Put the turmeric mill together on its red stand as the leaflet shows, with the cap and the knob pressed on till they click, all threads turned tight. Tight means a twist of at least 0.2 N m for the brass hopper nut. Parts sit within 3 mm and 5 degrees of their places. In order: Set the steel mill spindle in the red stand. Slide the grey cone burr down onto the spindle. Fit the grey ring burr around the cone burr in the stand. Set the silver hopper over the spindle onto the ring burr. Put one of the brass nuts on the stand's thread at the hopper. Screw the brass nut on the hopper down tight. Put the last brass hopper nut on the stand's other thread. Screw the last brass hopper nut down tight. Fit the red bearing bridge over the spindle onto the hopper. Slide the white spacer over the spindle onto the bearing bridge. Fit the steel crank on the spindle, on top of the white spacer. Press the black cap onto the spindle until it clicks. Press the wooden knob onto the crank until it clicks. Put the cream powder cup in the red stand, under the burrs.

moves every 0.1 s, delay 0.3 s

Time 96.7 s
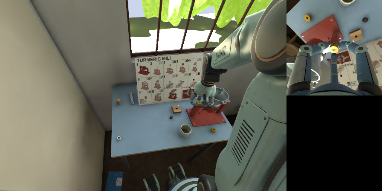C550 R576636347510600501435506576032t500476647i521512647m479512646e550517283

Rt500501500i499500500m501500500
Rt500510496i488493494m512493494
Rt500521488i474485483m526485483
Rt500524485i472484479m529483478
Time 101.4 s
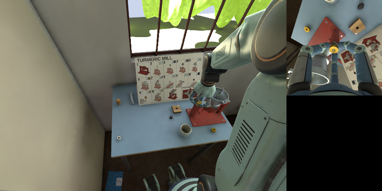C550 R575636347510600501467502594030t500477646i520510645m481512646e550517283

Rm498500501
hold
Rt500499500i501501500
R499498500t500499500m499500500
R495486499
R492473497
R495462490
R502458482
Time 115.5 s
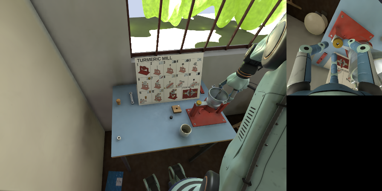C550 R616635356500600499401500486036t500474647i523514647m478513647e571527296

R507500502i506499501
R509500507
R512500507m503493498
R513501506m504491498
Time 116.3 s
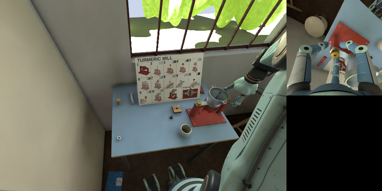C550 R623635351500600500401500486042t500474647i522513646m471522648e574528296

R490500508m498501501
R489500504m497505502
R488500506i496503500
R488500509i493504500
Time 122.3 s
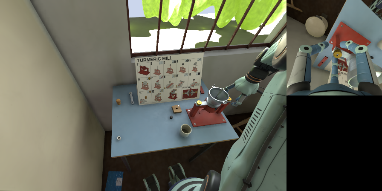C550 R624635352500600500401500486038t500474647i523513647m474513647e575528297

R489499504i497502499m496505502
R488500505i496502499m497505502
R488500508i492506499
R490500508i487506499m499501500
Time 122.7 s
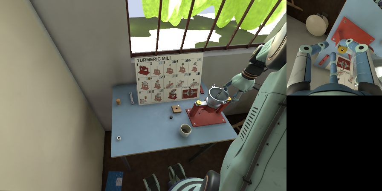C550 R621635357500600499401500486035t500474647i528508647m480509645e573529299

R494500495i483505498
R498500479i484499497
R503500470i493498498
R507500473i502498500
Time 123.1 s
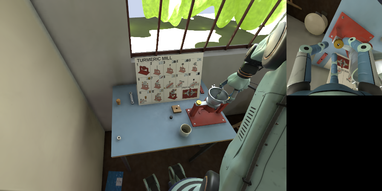C550 R617635359500600499401500486040t500474647i527517648m478513647e572528299

R508500488i505498501
R508500501
R509500507m504495499
R512500507m504493499
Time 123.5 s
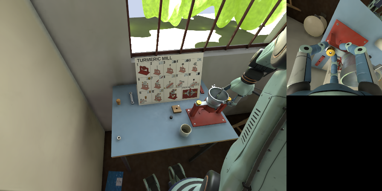C550 R618635348500600500401500486037t500474647i519514646m474516647e571525294

R514500506i501500500m505491498
R513500506m507487497
R506501512m511485496
R499501519m511485495
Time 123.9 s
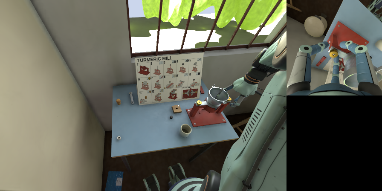C550 R622635350500600500401500486042t500474647i522513647m473524649e574527296

R493500516m504495498
R490500507m498502501
R489500504m497505502
R487500506i496503500
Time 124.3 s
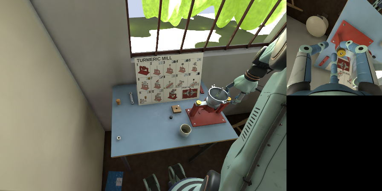C550 R623635356500600499401500486032t500474647i523512647m481508645e575530299

R488500509i493507500m498503501
R490500508i488507499
R494500494i483505497m499501500
R497500478i484499496
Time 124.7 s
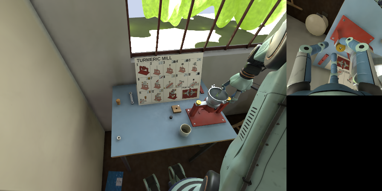C550 R619635358500600499401500486041t500474647i534508648m479512646e572529300

R503500470i492498497
R507500474i501498500
R508500488i505498501
R508500501
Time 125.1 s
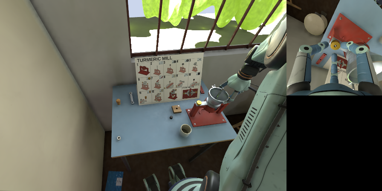C550 R617635353500600500401500486034t500474647i518515646m478513646e571526295

R509500507m504495499
R512500507m504493499
R513501506m503488499
R513500506m506485497
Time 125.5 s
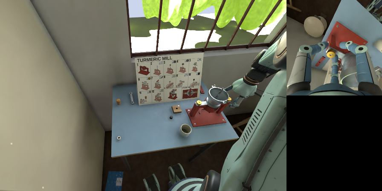C550 R620635349500600500401500486039t500474647i522513646m476521647e572526295

R507500512m509484496
R499500519m511488496
R492500516m503498499
R490501507m499504501
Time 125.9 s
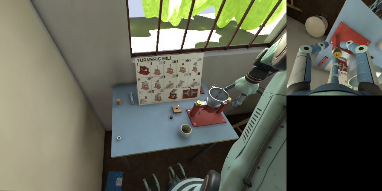C550 R624635352500600500401500486038t500474647i522513646m474513647e575528297

R489500504m497506501
R488500506i496503500
R488501509i493507500
R490501508i488507499
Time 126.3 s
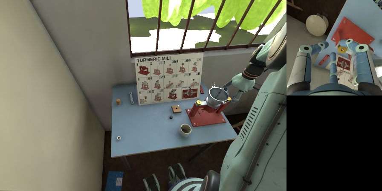C550 R621635357500600499401500486035t500474647i527508646m480510646e573529299

R494500494i483504498
R497500480i484499497
R498499482i493497498
Ri501498500
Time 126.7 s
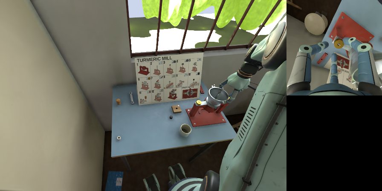C550 R617635359500600499401500486040t500474647i528517648m478513646e572528298

Ri504498501
Ri504499501
R501500498i503500500
R504501488
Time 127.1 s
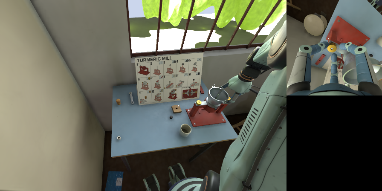C550 R616635353500600500401500486034t500474647i519514646m478513646e571526296

R508501481i501500500
R508500488
R508500501
R509500507m504495499
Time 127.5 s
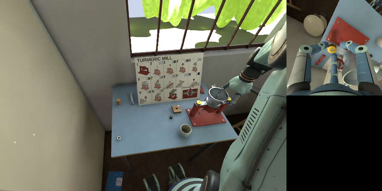C550 R617636350500600500401500486036t500474647i522513646m477513646e571525294

R512500507m505492499
R513501505m505491499
R512500505m508488497
R507500512m511486496
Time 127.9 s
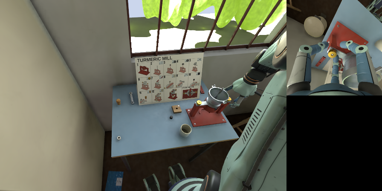C550 R621635350500600500401500486041t500474647i523513647m475523648e573527295

R499500519m511486495
R492500516m504495498
R490501508m498502501
R489500504m497505502
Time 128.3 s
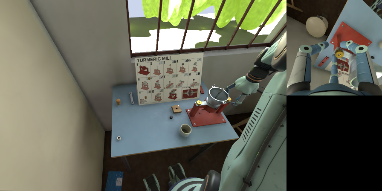C550 R624635354500600500401500486034t500474647i523513647m479511646e575529298

R488500506i496503500m497504502
R488500509i494505500
R490501508i489505499m499501500
R493501494i484503497
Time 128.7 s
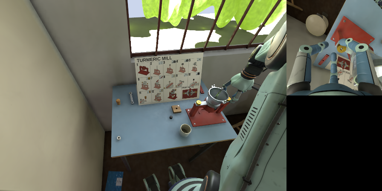C550 R620635358500600499401500486038t500474647i530507647m479511646e573529299

R497500479i482500496
R503499471i486500496
R508499473i498500500
R508500488i504499501
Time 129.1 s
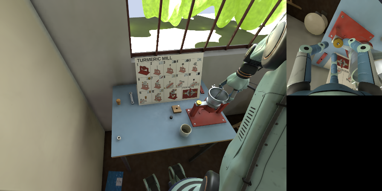C550 R616636356500600499401500486037t500474647i524514647m478513646e571527297

R508500501i506499502
R509501507m504495499
R512501507m504493499
R513501505m503488498
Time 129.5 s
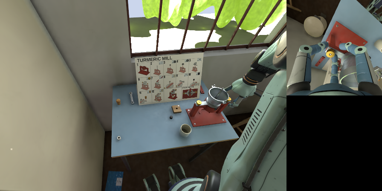C550 R619635348500600500401500486038t500474647i520513646m475518648e572525294

R513500505m506485497
R507500512m510486496
R498500520m511489496
R492500516m502499499
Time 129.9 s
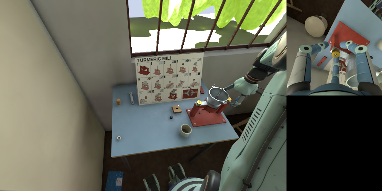C550 R623635351500600500401500486042t500474647i522513647m470520649e575528296

R490501507m498503501
R489500504m497505502
R488500506i496503499
R488501509
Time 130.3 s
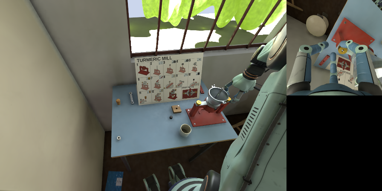C550 R622635357500600499401500486034t500474647i526510647m480508645e574530299

R490501508i489505499
R493500494i484503498
R497500479i482500497
R503500471i486500497
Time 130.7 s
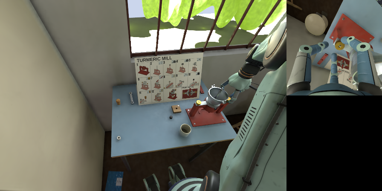C550 R618636359500600499401500486043t500474647i536511648m478512647e572529300

R508499473i498500500
R508500488i504499501
R508500501i506499501
R509501506m506495498
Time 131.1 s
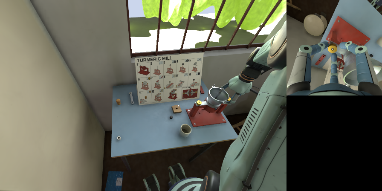C550 R617635350500600500401500486033t500474647i517514645m477513647e571525294

R511501507m506492497
R513501505m507491497
R513500505m507486497
R507500513m509482496
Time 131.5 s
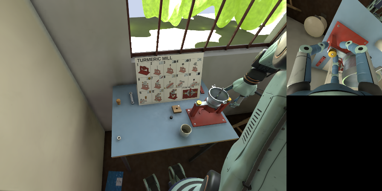C550 R621635350500600500401500486041t500474647i522513647m475522648e573527295

R501500520m511482495
R493500516m505494498
R489500507m498503501
R488500504m496506502
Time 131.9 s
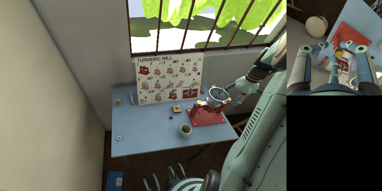C550 R623636354500600500401500486034t500474647i522513647m479511646e575529299

R488500506i495505500
R488500508i493509500
R490500507i488508499
R492500494i483509498
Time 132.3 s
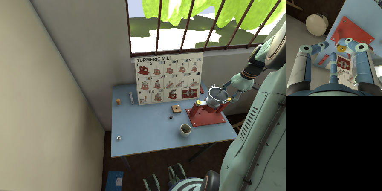C550 R620635358500600499401500486038t500474647i530506647m479511646e573529299

R495500482i481503497
R498500483i491499498
Ri500498500
Ri504497501
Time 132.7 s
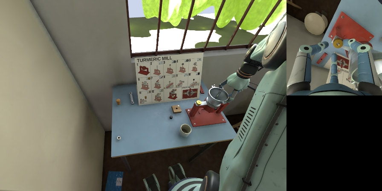C550 R616635356500600499401500486037t500474647i523516647m478513646e571527297

Ri505498501
R501500500500498501500t500501499i501498500
R504501500500490506500t500501500i501499500m501500501
R507501501499481510500
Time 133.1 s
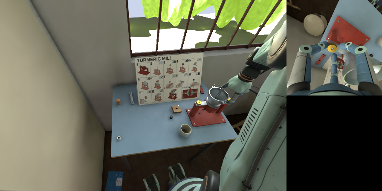C550 R616636353500600500401500486035t500474647i520513646m478513646e571526296

R506501501500477508500m501500500
R503501500502478503500
R500500500502487500500
R500499500501495500500
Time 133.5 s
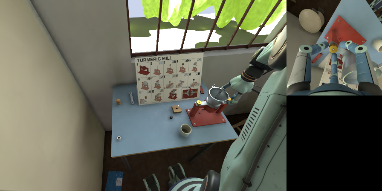C550 R618636353491600498406491467034t500475647i522512647m478513647e575529298

R500500500
hold
Rt500505500i496498500m504497500
hold
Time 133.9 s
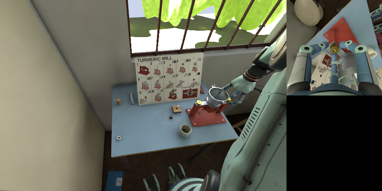C550 R618636354490599499413490452034t500475647i522512647m479513646e576529298

Rt500505500i495498500m504497500
Rt500505500i495498500m504497500
Rt500505498i494497498m505497498
Rt500513493i483490490m517490490
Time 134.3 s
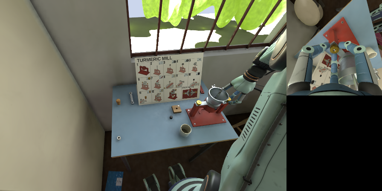C550 R618636354490599499413490452025t500480647i518510647m482510647e575529298

Rt500521488i475485482m526485482
R500500500499503500500t500519489i476486483m525486483
R500499500499506500500t500521488i473484481m528485480
R500499500499507500500t500523486i471483478m531484477
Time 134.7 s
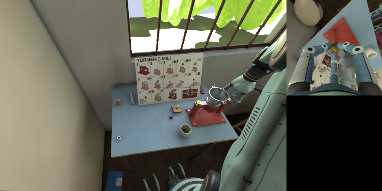C550 R618636353490599499413490452019t500484645i515509646m484508646e575529298

R500499500499507500500t500525485i469482476m532482475
R500499500499507500500i468482475
R500499500500506500500t500525484i467482474m532481474
R500499500500506500500t500526484i466482473m532480473
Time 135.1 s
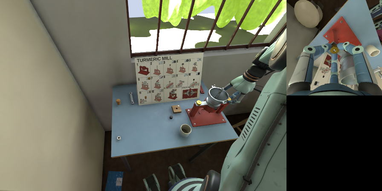C550 R618636353489599498409489461018t500484645i515508645m485509645e576530298

R500499499499506500500i466483473m531480474
R500499499499504500500
hold
hold
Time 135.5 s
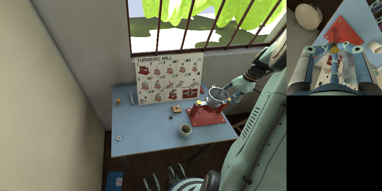C550 R618636354489599498405489470017t500484645i516507645m486510645e576530298

R500499500500503500500t500525485i466484474m530478474
R500499500500505500500
R500499499499506500500
R500499499499506500500i465486473
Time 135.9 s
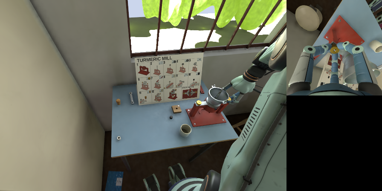C550 R618636354490599498404489472017t500484645i516507645m487510645e576530298

R500499500499506500500
R500499499499506500500
R500499499500506500500i465486474m529477474
R500499500500507500500
